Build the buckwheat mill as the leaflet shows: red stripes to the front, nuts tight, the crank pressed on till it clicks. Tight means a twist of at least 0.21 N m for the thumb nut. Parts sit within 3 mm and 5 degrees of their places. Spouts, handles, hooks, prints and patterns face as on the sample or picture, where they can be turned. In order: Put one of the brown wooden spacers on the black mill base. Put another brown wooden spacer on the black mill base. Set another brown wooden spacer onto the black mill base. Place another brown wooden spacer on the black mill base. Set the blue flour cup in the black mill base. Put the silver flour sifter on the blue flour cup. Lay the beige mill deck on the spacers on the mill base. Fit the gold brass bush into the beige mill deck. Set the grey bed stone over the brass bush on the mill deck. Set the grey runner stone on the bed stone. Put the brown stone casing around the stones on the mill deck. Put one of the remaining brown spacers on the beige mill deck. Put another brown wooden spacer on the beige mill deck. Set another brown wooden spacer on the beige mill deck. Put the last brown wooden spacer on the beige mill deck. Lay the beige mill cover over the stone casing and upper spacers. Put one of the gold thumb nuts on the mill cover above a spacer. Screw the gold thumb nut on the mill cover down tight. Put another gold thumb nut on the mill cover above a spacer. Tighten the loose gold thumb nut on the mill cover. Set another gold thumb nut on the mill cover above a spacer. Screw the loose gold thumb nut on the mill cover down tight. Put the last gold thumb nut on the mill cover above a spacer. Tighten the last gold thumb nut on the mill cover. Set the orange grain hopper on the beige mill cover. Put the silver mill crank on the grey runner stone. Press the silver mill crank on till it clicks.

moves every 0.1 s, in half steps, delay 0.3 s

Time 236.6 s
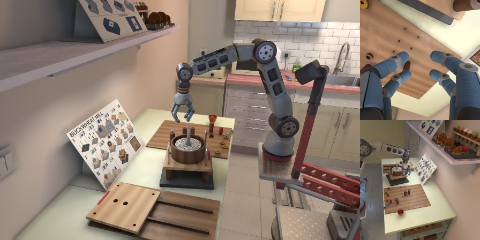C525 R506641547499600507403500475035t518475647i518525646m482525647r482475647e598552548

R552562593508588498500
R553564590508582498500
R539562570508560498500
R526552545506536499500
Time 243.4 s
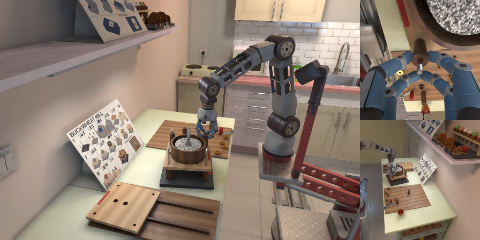C525 R535647517503599513403500526020t518483647i518518647m482507643r482493643e614546541

hold
Rt500499500i500501500m500501500r500499500
Rt500499500m500502500r500498500
Rt500497500i500503500m500503500r500497500
Rt500494500i500506500m500510502r500489502
Rm500512503r500488503
Rt500497500i500502500m500511503r500489503
Rm500507501r500493501
R500496500m500504501r500496501
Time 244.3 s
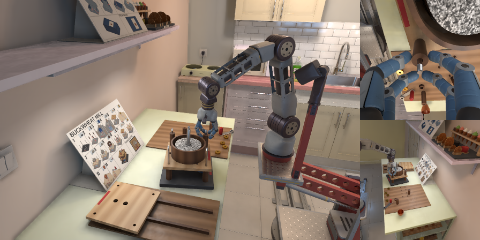C525 R535647517503599513403500526029t518478647i518523647m482512644r482488644e614546541

R500480500m500503500r500497500
R501458502
R498426505499514503500m500502500
R493408519497530504500
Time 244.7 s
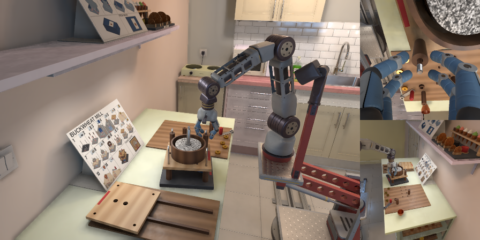C525 R535647517503599513403500526034t518475647i518525647m482523646r482477646e614546541

R479438550495556504500
R466488582495576504500
R461528591495588504500
R466542587495588504500
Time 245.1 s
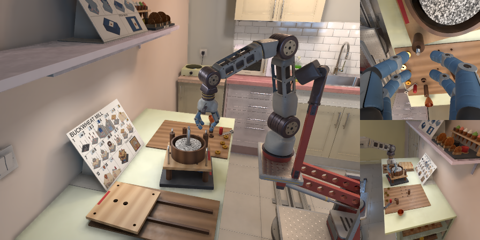C525 R534633518503599512406499535034t518475647i518525647m482525646r482476646e618545543

R468550579496588502500
R471548575496588500500
R470548573497588499500
R470548573497588499500
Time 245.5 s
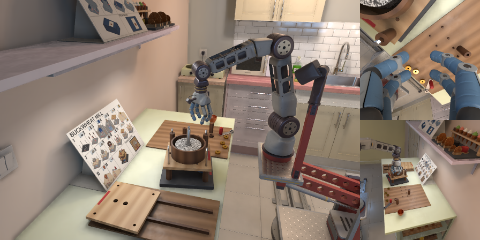C525 R527635535505600506440499580034t518475647i518525647m482525646r482476646e614546547

R469550574498590496500
R468552579497588495500
R466558584498586492500
R466562584498580492500
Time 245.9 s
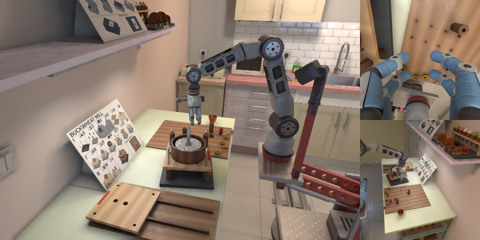C525 R521645550508600499499502600034t518475647i518525647m482525646r482476646e605548552

R471560566500560496500
R481552544501538497500
R491530519502518499500
R497512508
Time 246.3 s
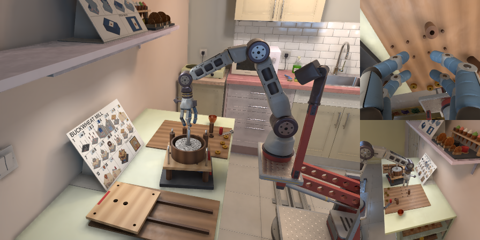C525 R514657566510599491557501582034t518475647i518525647m482525646r482476646e593554559

R502500499
hold
hold
hold
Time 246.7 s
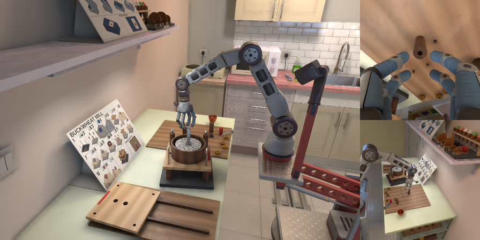C525 R512664572510599490571500571034t518475647i518525647m482525646r482476646e588557563

R500512500
R502524499
R502530499
R502526499t500503499i500497499m500499500r500501500
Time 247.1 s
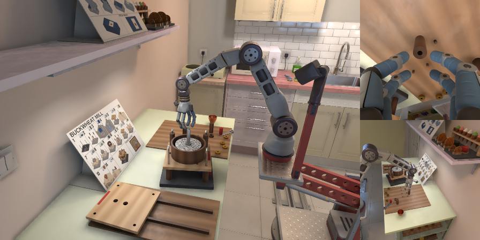C525 R512664572510599490570500571034t518475647i518525647m482525646r482476646e588557563

R500518500t500507499i500494499m500495500r500504500
R500510500t500510500i500491500m500492501r500508501
Rt500505500i500495500m500490500r500510500
R500500500t500499500i500501500m500495500r500505500
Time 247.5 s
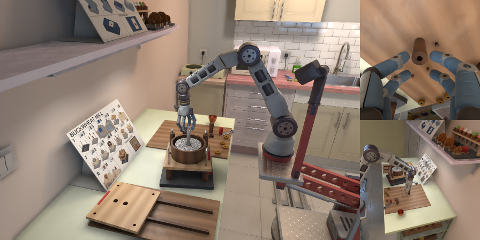C525 R512670572510599490570500571031t518477647i518523647m482524646r482476646e586558563

Ri500501500m500495500r500505500
R500498500t500506498i500493498m500496498r500504498
Rt500510497i500487496m500491496r500509496
Rt500511497i500486496m500491496r500509496
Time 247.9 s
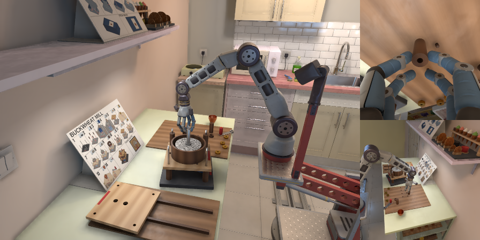C525 R512670572510599490570500571024t518481647i518520647m482516647r482484647e586558563

Rt500509497
Ri500487495
R500498500
R500486500
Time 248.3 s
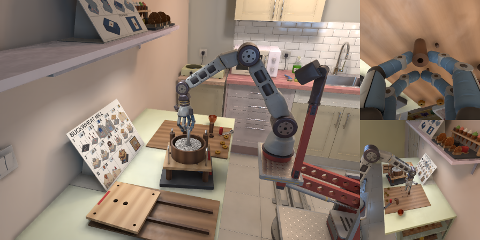C525 R512670572510599490570500571020t518483646i518519647m482507643r482493643e586558563

R500468500
R500442496500498500500
R502420486499494498500
R509406458499490498500
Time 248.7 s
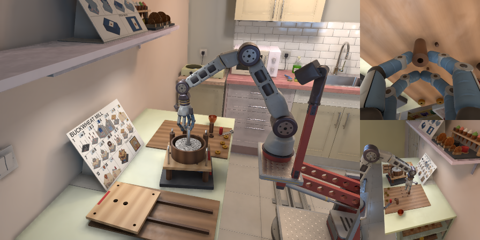C525 R512668572510599490570500571020t518483646i518519646m482507643r482493643e586558563

R516404431500488500500
R521416404500486500500
R524432391500484500500
R525442384499482498500
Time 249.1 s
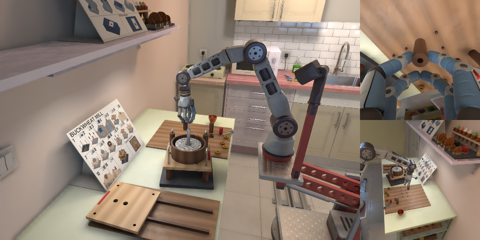C525 R514652566511599490567500574020t518483646i518519646m482507643r482493643e593554560

R527444383499480498500
R526450382499480498500
R526452380500480500500
R526456380500480500500
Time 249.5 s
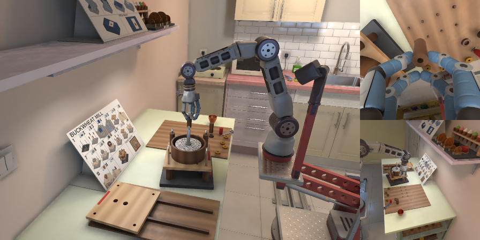C525 R519638544512599492558500582019t518483646i518519646m482507643r482493643e602550552

R527460379499480498500
R526462377497482499500
R526466375497482499500
R527470375500482500500
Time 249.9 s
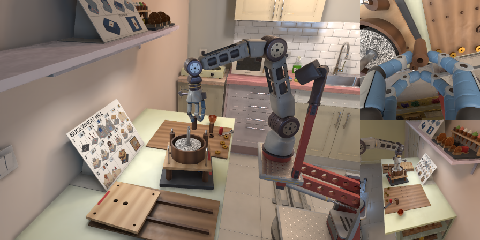C525 R524628520513599495545499589019t518483646i518519646m482507643r482493643e607548545

R527474375500484500500
R526478375497486499500
R525486383497488499500
R520506407499490498500
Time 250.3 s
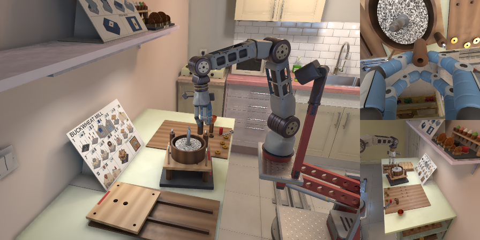C525 R530621494513599497533499594019t518483646i518519646m482507643r482493643e608548537

R513520439
R504520471
R502508490498500501500
hold
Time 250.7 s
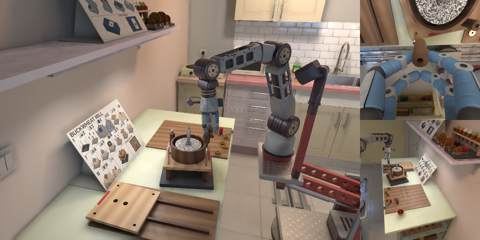C525 R535620473514599498525499597019t518483646i518518646m482507643r482493643e605551528

hold
hold
R498502501
R498508501
R500510500
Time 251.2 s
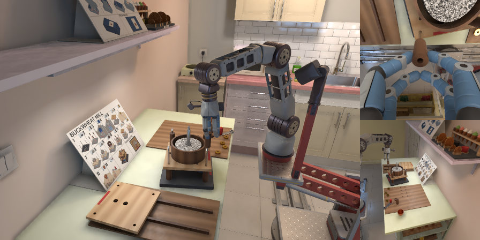C525 R535622470514599497525499597019t518483646i518519646m482507643r482493643e604552526

R500510500
R500508500
R500508500
R500506500
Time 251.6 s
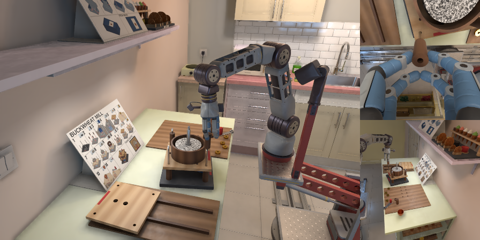C525 R535623470514599497525499597019t518483646i518519646m482507643r482493643e604552526

hold
hold
hold
R500534500
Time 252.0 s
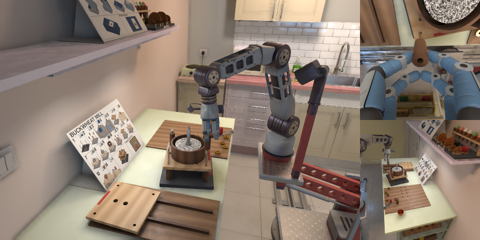C525 R535625470514599497525499597019t518483646i518519646m482507643r482493643e604552526

R500568500
R500592500
R500590500
R500570500
R500544500
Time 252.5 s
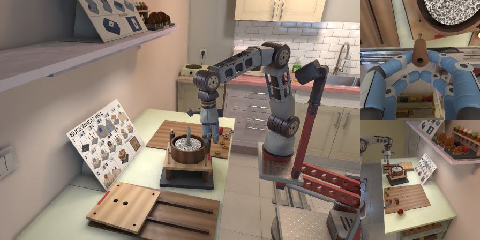C525 R535632470514599497525499597019t518483646i518519646m482507643r482493643e603553525

R500518500
R500506500
hold
hold
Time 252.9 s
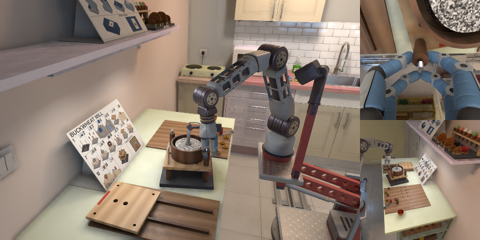C525 R535646470514599497525499597020t518483646i518519646m482507643r482493643e601554524

R500500500t500507498i500491498m500499500r500501500
R500502500t500502499i500497499
Rt500499500i500501500m500501500r500499500
R500500500
R500498500t500499500m500501500r500499500
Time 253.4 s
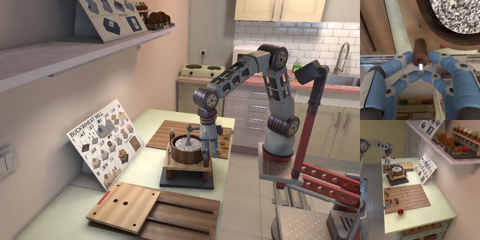C525 R535647470514599497525499597020t518483647i518519647m482507643r482493643e601554523

Rt500499500i500501500m500502500r500498500
Rt500497500i500503500m500503500r500497500
Rt500494500i500506500m500511502r500489502
Rm500512502r500488502
Rt500497500i500502500m500511502r500489502
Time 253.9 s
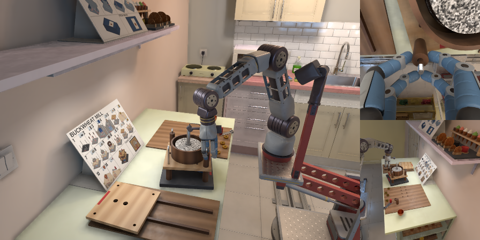C525 R535647470514599497525499597024t518481647i518521647m482508644r482492643e601554523

R500496500m500507502r500493502
R500478500i500499500
R501452502m500503501r500497501
R502420514m500502500
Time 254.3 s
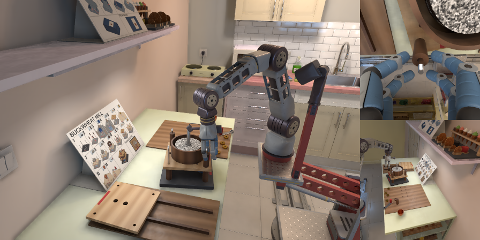C525 R535647470514599497525499597035t518476647i518526647m482520645r482480645e601554523

R506404532500498500500
R513424569r500499500
R516462605500498500500
R520496628
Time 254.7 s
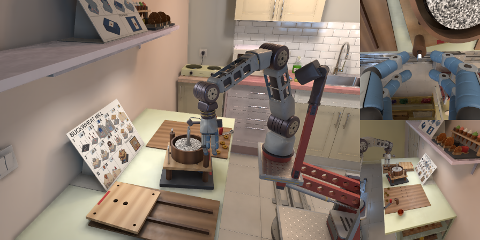C525 R535638471514599497525499597034t518476647i518525647m482524647r482476647e603553525

R523512630502496499500
R523522630502496499500
R523524630500496500500
R522528631500496500500
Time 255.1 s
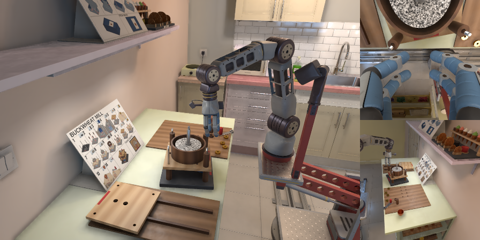C525 R538628490514599496524500597034t518476647i518525647m482525647r482475647e612547536

R523530629
R522534627502496499500
R521536625
R521542625503496501500
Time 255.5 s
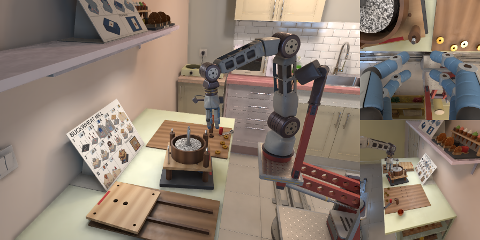C525 R543632517514599496521501598034t518476647i518525647m482525647r482475647e621544546

R521544625503496501500
R521546625
R520548623502496499500
R520550623
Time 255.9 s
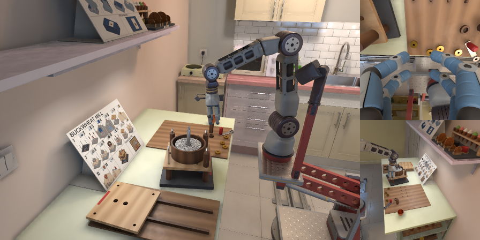C525 R547640543514599497519501598034t518476647i518525647m482525647r482475647e626543551

R519550621
R519552617500498500500
R518554609
R512552583503498501500
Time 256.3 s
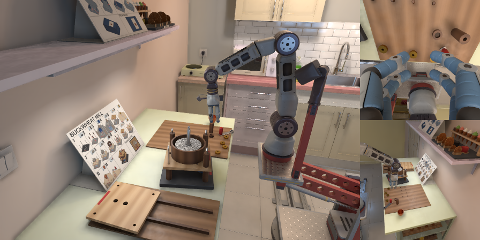C525 R551650569514599497517501599034t518476647i518525647m482525647r482475647e625543555

R509544551
R502526523
R499510507
hold
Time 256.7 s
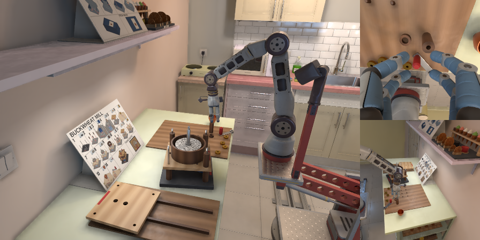C525 R555660590514599497516501599034t518476647i518525647m482525647r482475647e619545562

hold
R500506500
R500514500
R499522498
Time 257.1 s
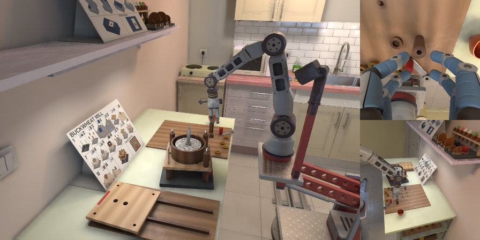C525 R555664593514599498515500599034t518476647i518525647m482525647r482475647e617545564

R501526497
R502524499
R500518500t500502500i500498500m500498500r500502500
R498510501t500506500i500494500m500495500r500506500
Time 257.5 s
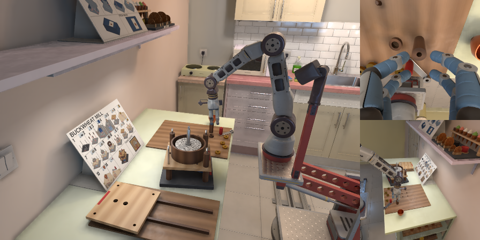C525 R555666593514599498515500599034t518476647i518525647m482525647r482475647e615546564

R500506500t500509500i500491500m500491500r500509500
Rt500505500i500494500m500493500r500505500
R500500500t500500499i500499500m500495500r500506500
Rt500503499i500496499m500499499r500502499
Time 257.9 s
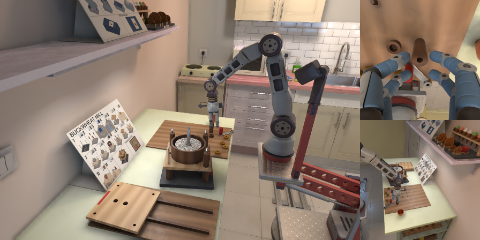C525 R555670593514599498515500599029t518478647i518523647m482523647r482477647e613546565

R500498500t500507498i500491497m500495498r500506498
Rt500511497i500486495m500490496r500510496
Ri500486495
Ri500485495
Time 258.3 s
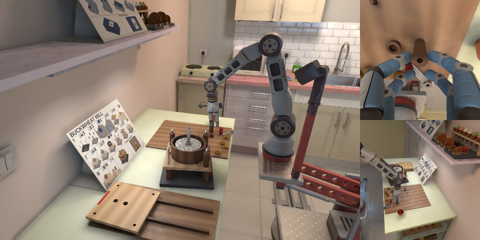C525 R555670593514599498515500599024t518481647i518520647m482516646r482484647e613547565

Rr500503499
R500498500
R500488500i500486495
R500472500500498500500
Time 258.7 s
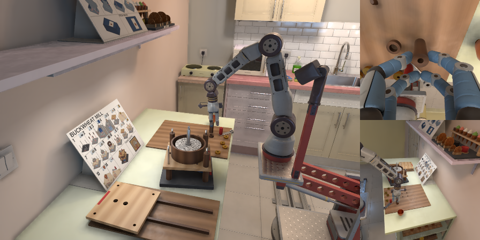C525 R555670593514599498515500599021t518483647i518519647m482507643r482493643e613546565

R499450498500492500500
R495432494500482500500
R483418473500464500500
R467414449500446500500
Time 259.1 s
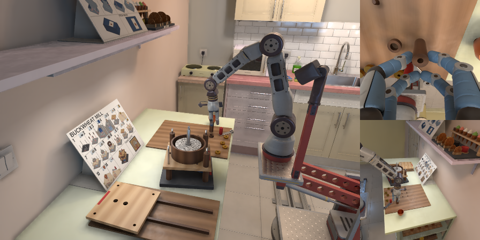C525 R556668593514599498515500599021t518482647i518519647m482507643r482493643e615546564

R457426427499434498500
R453444418499430498500
R450462417500430500500
R451468419498430501500
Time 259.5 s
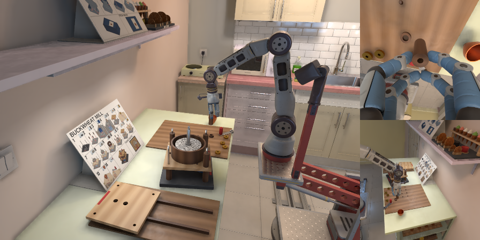C525 R552652588514599501491500600021t518482647i518519647m482507643r482493643e622544559

R450472422498428501500
R451472424500428500500
R452474425500430500500
R450474426498430501500
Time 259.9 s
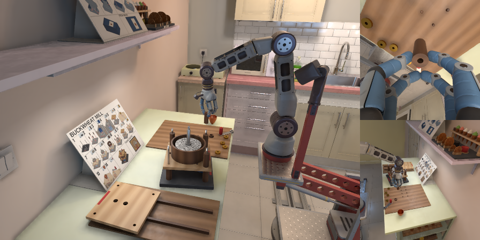C525 R542642571512599508444500583021t518482647i518519647m482507643r482493643e622544555

R451474428498430501500
R453476427500430500500
R452478425500428500500
R451478424498428501500
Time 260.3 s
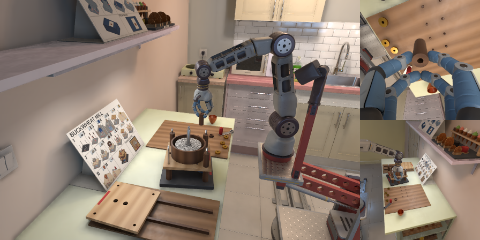C525 R532637556506599513411500546021t518482647i518519647m482507643r482493643e618544551

R450480422498430501500
R450480422498430501500
R449480420498428501500
R450480417498428501500
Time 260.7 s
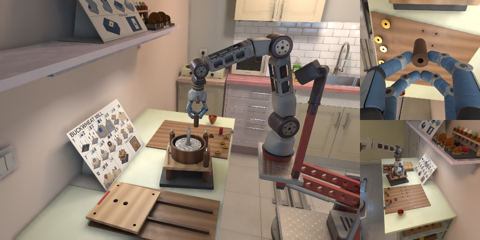C525 R522632540500599514400500496021t518482647i518519647m482507643r482493643e613546547

R450480413500428500500
R450480411500430500500
R448480407498430501500
R446480404498428501500
